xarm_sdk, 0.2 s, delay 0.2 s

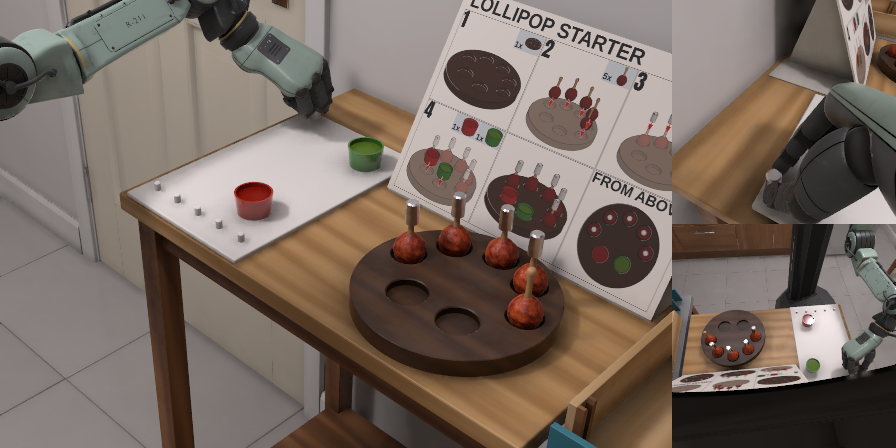R 739 -329 877, 46 -10 -88, -21 -98 0, 3, tips 20 38 149, 22 68 151, 8 52 83, -13 49 74. Camera -548 -942 1602, 76 34 -56, 42 -91 2
arm.set_servo_cartesian([738.9, -329.0, 877.1, -179.8, -28.2, -12.2])
arm.set_gripper_position(25)
arm.move_thumb(19.7, 37.6, 148.9)
arm.move_index(21.8, 68.0, 151.0)
arm.move_middle(8.1, 52.3, 82.8)
arm.move_ring(-13.1, 48.9, 73.6)

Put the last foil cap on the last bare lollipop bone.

arm.set_servo_cartesian([710.3, -366.2, 911.9, -179.8, -28.2, -15.1])
arm.set_gripper_position(0)
arm.move_thumb(20.6, 43.7, 147.7)
arm.move_index(22.6, 62.4, 149.5)
arm.move_middle(8.1, 52.5, 80.9)
arm.move_ring(-13.1, 49.9, 71.4)
